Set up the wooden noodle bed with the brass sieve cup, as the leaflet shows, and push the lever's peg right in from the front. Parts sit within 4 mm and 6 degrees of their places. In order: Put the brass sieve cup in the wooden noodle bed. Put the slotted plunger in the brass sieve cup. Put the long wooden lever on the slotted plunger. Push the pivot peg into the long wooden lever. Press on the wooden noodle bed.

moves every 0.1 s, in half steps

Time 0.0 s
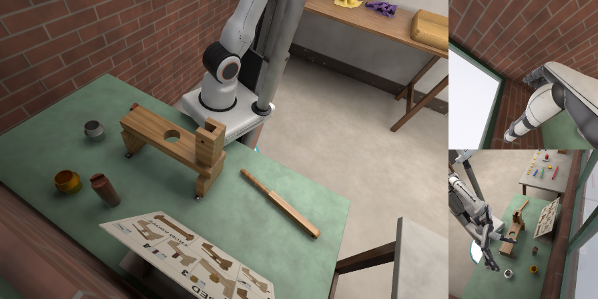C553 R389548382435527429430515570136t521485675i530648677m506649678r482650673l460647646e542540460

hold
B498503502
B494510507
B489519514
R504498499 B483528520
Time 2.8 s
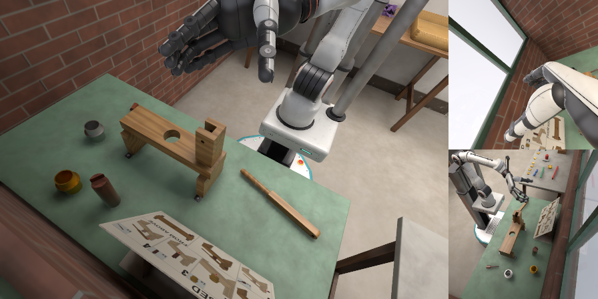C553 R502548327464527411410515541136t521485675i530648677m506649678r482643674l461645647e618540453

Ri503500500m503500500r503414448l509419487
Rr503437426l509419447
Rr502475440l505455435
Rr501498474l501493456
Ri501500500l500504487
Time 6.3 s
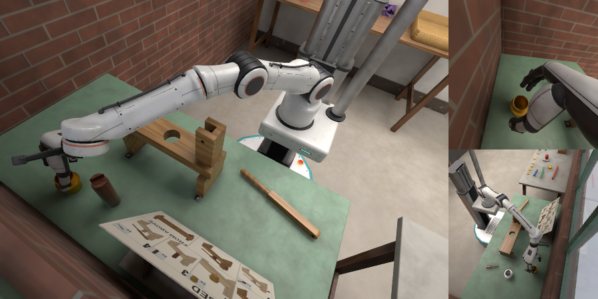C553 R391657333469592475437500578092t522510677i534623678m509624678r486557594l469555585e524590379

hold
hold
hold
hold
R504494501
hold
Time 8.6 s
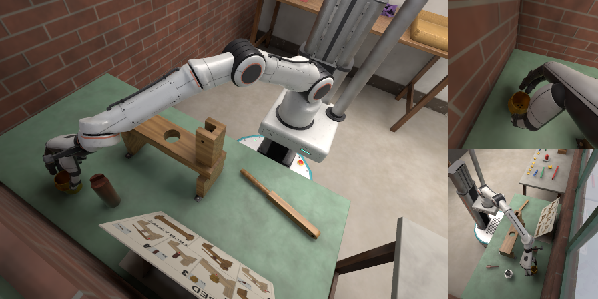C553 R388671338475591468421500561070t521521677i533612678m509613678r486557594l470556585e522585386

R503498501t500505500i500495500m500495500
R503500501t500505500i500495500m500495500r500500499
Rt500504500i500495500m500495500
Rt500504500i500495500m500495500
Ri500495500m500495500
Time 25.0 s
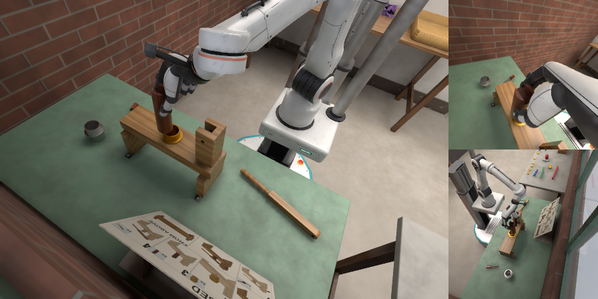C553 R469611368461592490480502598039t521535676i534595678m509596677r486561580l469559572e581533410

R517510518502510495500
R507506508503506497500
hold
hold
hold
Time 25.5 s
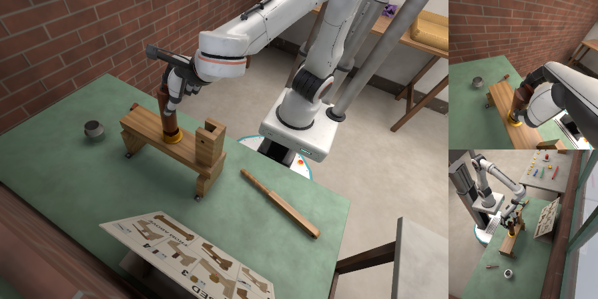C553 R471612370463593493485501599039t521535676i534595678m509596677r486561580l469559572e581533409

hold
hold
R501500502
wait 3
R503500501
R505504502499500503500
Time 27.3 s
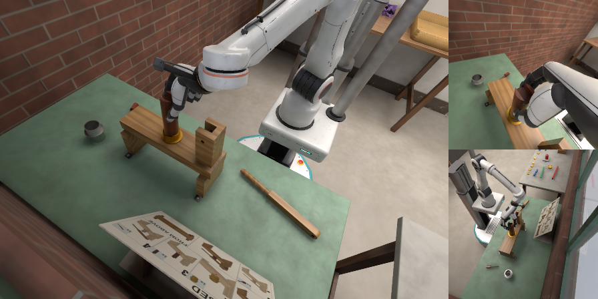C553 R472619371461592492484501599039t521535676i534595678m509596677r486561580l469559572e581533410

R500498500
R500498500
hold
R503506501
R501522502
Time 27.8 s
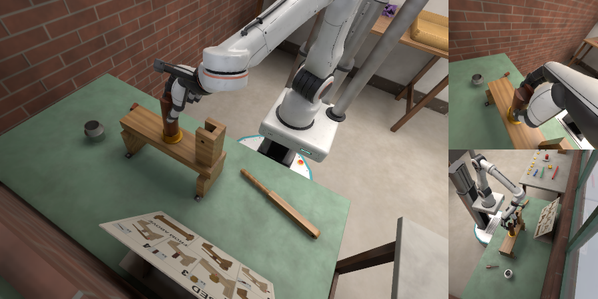C553 R472620370461592492484502599039t521535676i534595678m509596677r486561580l469559572e581533410

R501536502
R501544502
R503544501
R501540502
R501532502
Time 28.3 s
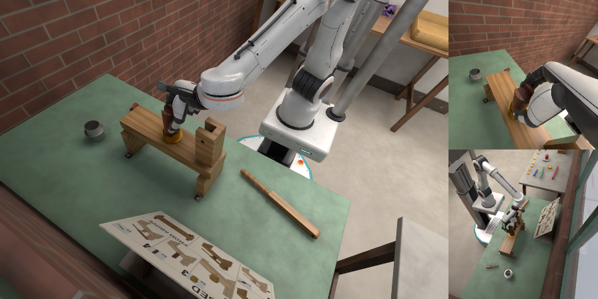C553 R472632371461592492484501599039t521535676i534595678m509596677r486561580l469559572e578534407

R501518502
R503508501
R503504501
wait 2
Rt502516497i498491498m499493498
R503502501t500502500i500499500m500499500
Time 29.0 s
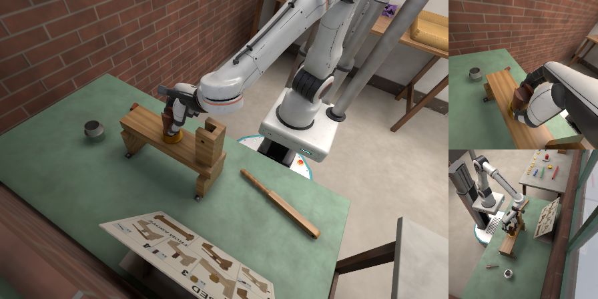C553 R472634370461592492484501599040t522534676i534595678m509596677r486561580l469559572e577534406

R503500501t500499500i500501500m500501500
Rt500499500i500502500m500502500
Rt500499500i500502500m500502500
Rt500498500i500502500m500502500
R501498502t499495500i500507500m500505500r500499502l500499502
Rm500505500r500499505l501497507
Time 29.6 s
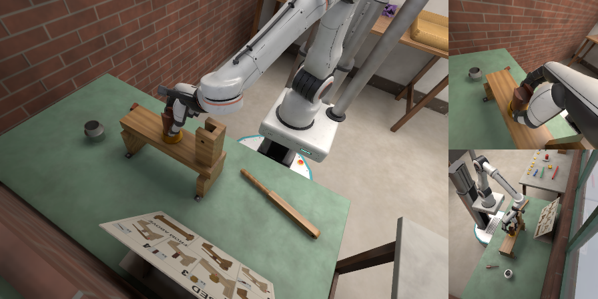C553 R472634370461592492484502599047t522531677i534599678m509599677r486561580l469559572e577534406

Rt500499500r500498505l500498505
Rr500497509l501497505
R501486502t500497500i500504500m500505501r500498507l501498504
R503464501t500495500r499501505l501498504
R503442501t500496500m500504500r500500503l501500503
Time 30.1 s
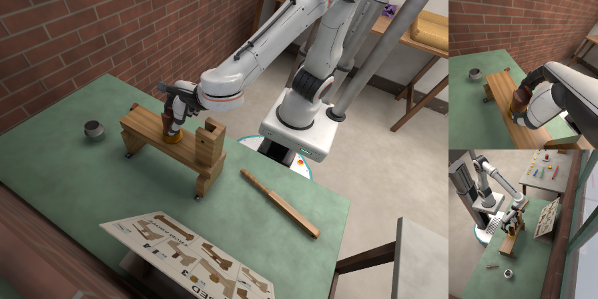C553 R472630371461592492484502599060t521526677i534608678m509607678r486558591l470555582e578534407

R500430500i499501500
R500430494500496500500r500499502l500501502
R504436482502490499500i500501500
R510448461504478501500
R518462435505464502500
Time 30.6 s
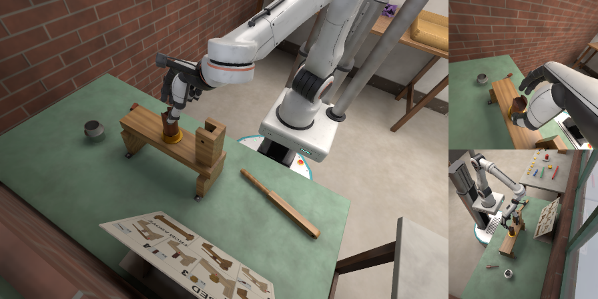C553 R473613366462592490475500597063t521524677i534609678m509609678r486557594l469555584e583533411

R527476419507454502500
R536484415507450502500
R546492419507450502500
R556500423507452502500
R562506428509452501500
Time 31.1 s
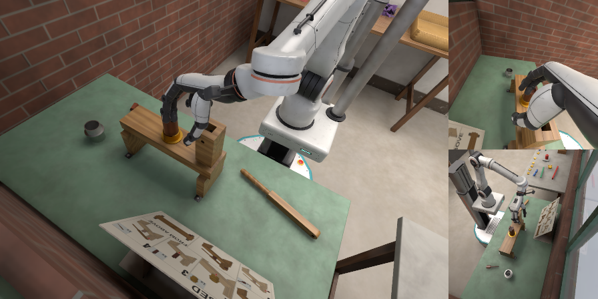C553 R484609343467593482436492576064t521524677i534609678m509609678r486557594l469555584e589532414

R569512432509450501500
R578520437508450499500
R585528441508452497500
R588536448509452497500
R594544455511452496500
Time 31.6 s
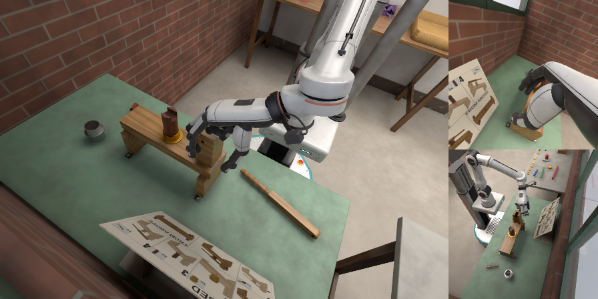C553 R506616326476595479409485538064t521524677i534609678m509609678r486557594l469555584e594531421

R601552461511452496500
R603556467511452496500
R601560474513454494500
R604566481514454493500
R604568487515456495500
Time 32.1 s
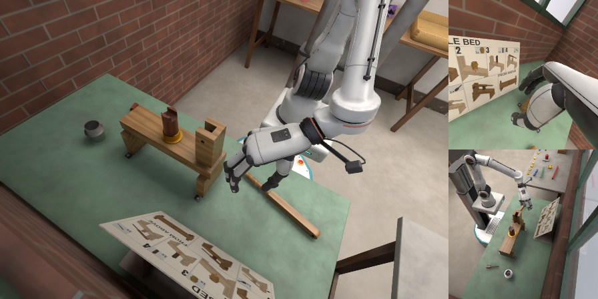C553 R535632317486598485401485494064t521524677i534609678m509609678r486557594l469555584e596531426

R603570492515456495500
R602572496514456493500
R602574503517456494500
R600572508517456494500
R598572508520456495500
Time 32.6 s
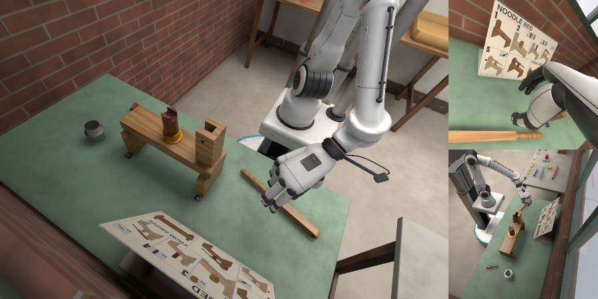C553 R563651316492600496412491453064t521524677i534609678m509609678r486557594l469555584e595531424

R586564510518460496500
R572554511513468495500
R554542509509476495500
R536530507507482495500
R521518505505490496500
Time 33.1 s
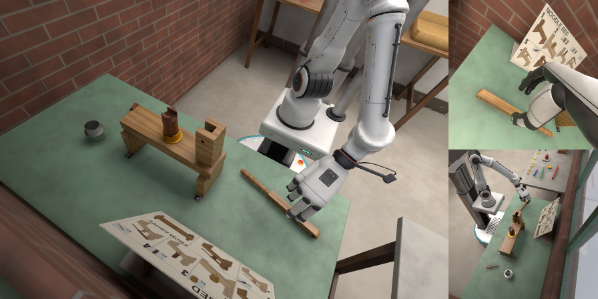C553 R580664319492599506428498431064t521524677i534609678m509609678r486557594l469555584e596531418

R508508504
hold
hold
hold
hold
hold
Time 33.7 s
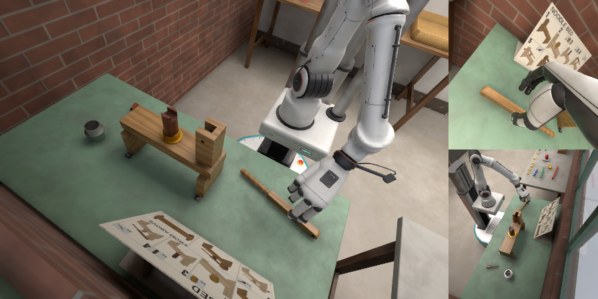C553 R582665319493599507430500429064t521524677i534609678m509609678r486557594l469555584e596531417

R496500501
hold
hold
hold
R499522503t500506500i500494500m500495500
R498548501501498502500t500512500i500488500m500489500
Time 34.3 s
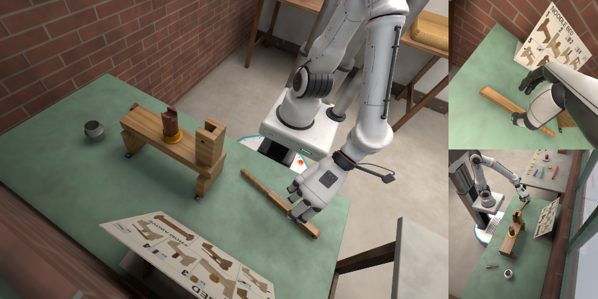C553 R582667319493599507430500429061t522525677i534608678m509608678r486557594l469555584e596531416

R498568501t500512500i500488500m500488500
R500570500t500506499i499496499m500497499r500500499l501500499
R501554502t500499500i500498500m500499500r500499500l501500500
R501530502t500501500i500498500m500499500r500499500
R501512502t501512498i499492499m500492499r500500498l500501498
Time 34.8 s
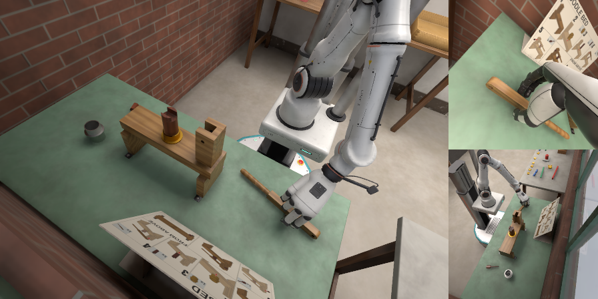C553 R582682319492599508431500428041t522535677i534597678m509598678r486557594l470555584e598534401

R499502503t500501500i500499500m500499500r500501500l500500501
Rt499499500m500500501
Rt499495501
Rt500501500i500497500m500498500
R498500501t500504500i500495500m500494500
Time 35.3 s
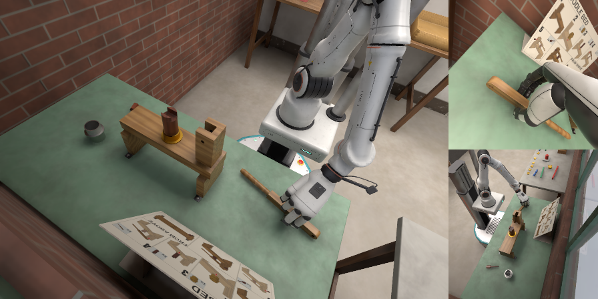C553 R582683319492599507431500428037t521538676i534595678m509596678r486557594l469555585e598534400

R498502501i500495500
Rt500504500i500495500m500495500
Ri500495500m500494500
Rt500503501i500495500m500494500
Rt500503501i500499500m500494500
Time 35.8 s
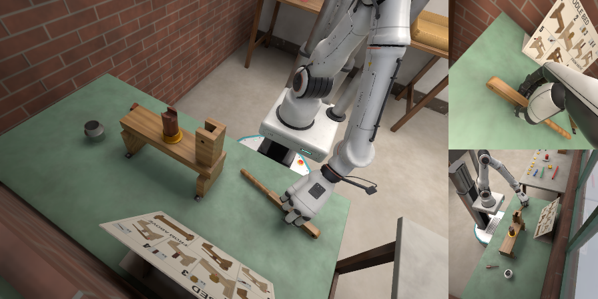C553 R581683319492599507431500428023t522542676i534587678m509587678r486558594l469555585e598534400

Rt501509497i499496498m500496497r500500498l501500498
Rt502521493i498491497m499492495r500500496l501501496
Rt503529489i498486495m499487493r500500496
Rr500500496l501501496
Rt502527491i498485495m499486494r500500496l501501496
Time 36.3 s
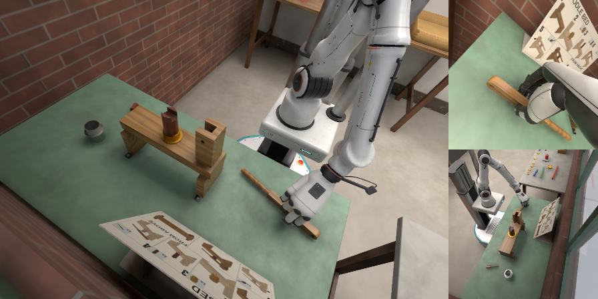C553 R581683319492599507431500428019t522546676i534586678m509586678r486557589l470556580e598534400

Rr500501496
R501494502r500501496l500501497
R501474502r500501496l500501497
R500450500500498500500
R502428493499494503500r499501496l500501497
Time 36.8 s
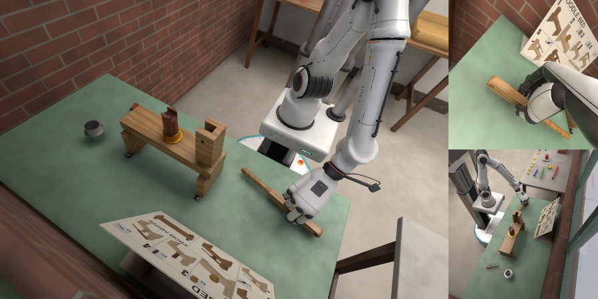C553 R582678319492599507431499428019t522545676i534585678m509586678r486558583l470558575e598533405

R506412485499490504500
R507400478500486506500
R508396474499484509500r500502499l500501499
R503394473499482509500
R495390474499482509500
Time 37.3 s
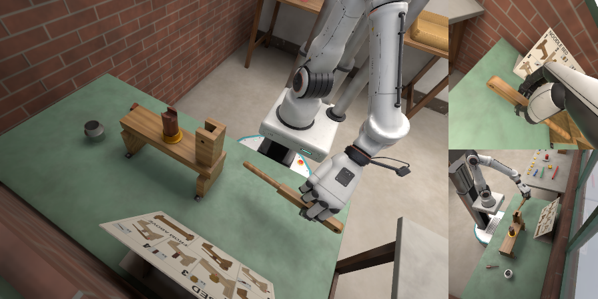C553 R583651313484599504442494419019t522545676i534585678m509586678r486560580l469560573e595531425

R485390480499486509500
R478394484500488506500
R467398490502490506500
R457406498501492504500
R446414504503494503500
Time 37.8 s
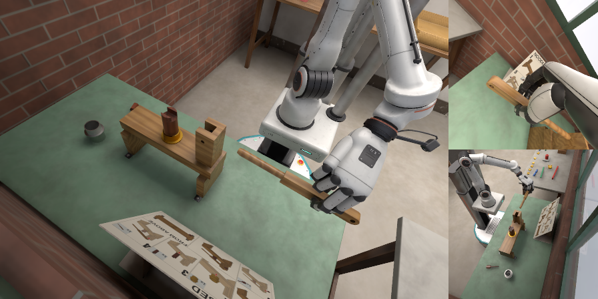C553 R576623309479598501452491413019t522545676i534585678m509586678r486561580l469560572e594532438

R440422510
R434432517504498501500
R427440521504498499500
R422450525504498499500
R419454528504498499500
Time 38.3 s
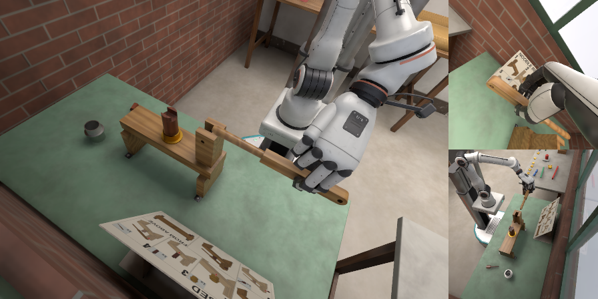C553 R557605314480598504454494411019t522545676i534585678m509586678r486561580l469560572e599534444

R416462533504500499500
R411470537504500499500
R408476540
R406480545503500501500
R403486550
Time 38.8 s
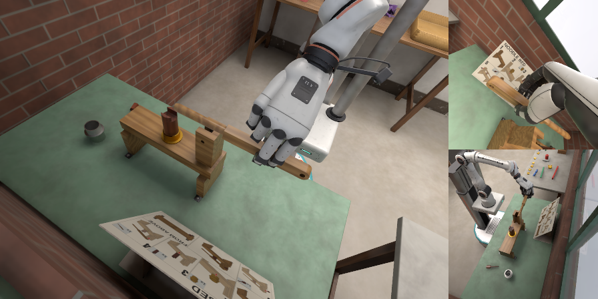C553 R533598324483598506455498411019t522545676i534585678m509586678r486561580l469560572e606534441

R399490556501502502500
R401494562
R399498569501502504500
R400506573502504506500
R406510577502504506500
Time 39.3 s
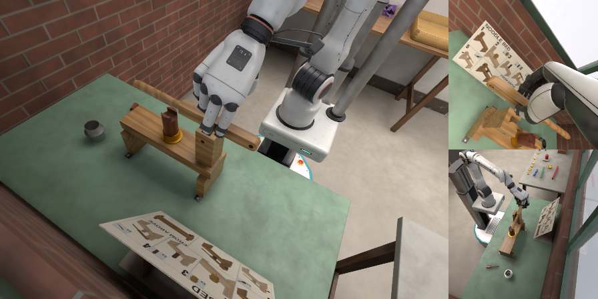C553 R505597341482598506454497411019t522545676i534585678m509586678r486561580l469560572e608533433

R413514579502504506500
R419516579503504508500
R437518568
R453516554502502506500
R469514538504502505500
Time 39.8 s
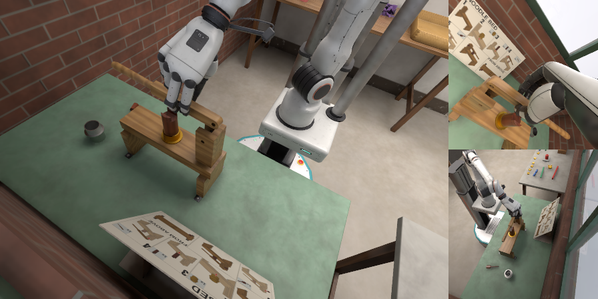C553 R485601360479598507452496412019t522545676i534585678m509586678r486561580l469560572e605532427

R481512526
R492506513
hold
hold
hold
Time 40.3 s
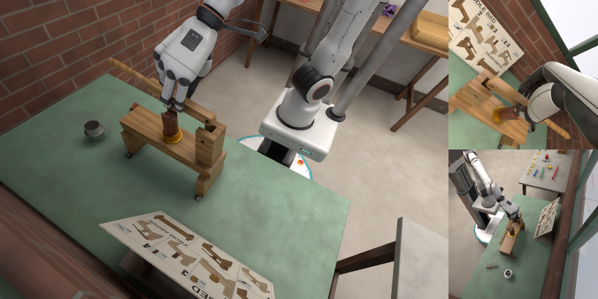C553 R482603364478597508451496413019t522545676i534585678m509586678r486561580l469560572e604532426

hold
hold
R504498499
hold
hold
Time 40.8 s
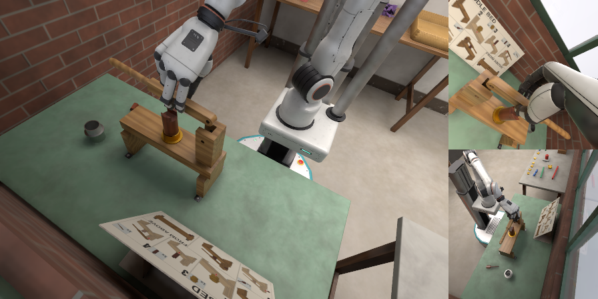C553 R483603364478597508451496413019t522545676i534585678m509586678r486561580l469560572e605532426

hold
R499504498
R499508496497502499500
R501510497497502497500
R499508498
R499506498
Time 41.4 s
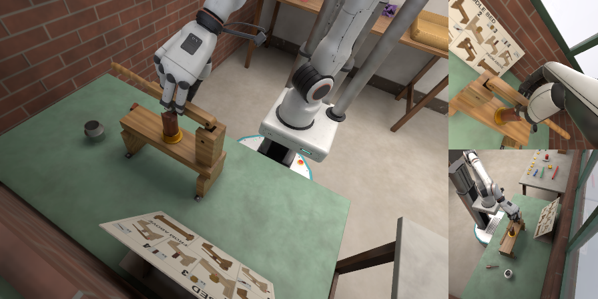C553 R483605363480598507451496413019t522545676i534585678m509586678r486561580l469560572e603531426

hold
hold
hold
hold
R503500501497500499500
R503504501
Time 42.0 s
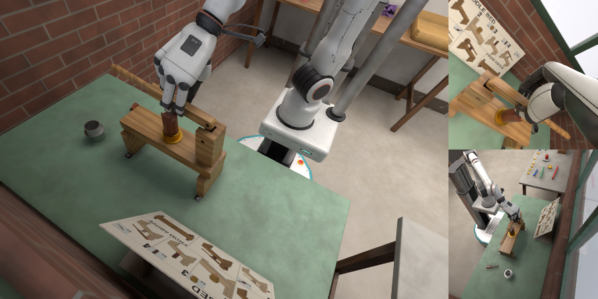C553 R483606363480598506450495413019t522545676i534585678m509586678r486561580l469560572e603531426

R501508502500500500500
R501510502
R501510502
R500510500
R500510500
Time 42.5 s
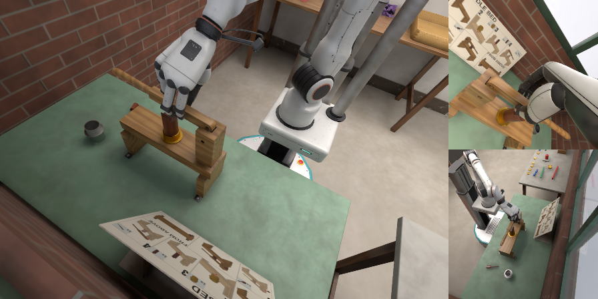C553 R483609363480598506450496413019t522545676i534585678m509586678r486561580l469560572e603531425

R503510501
R503510501
R500508500
R500510500
R500510500
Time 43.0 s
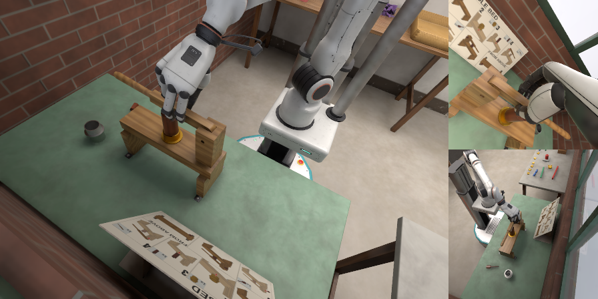C553 R483612363480598506450496413019t522545676i534585678m509586678r486561580l469560572e602531425

R500510500
R503510501
R503510501
R500504500
R500500500
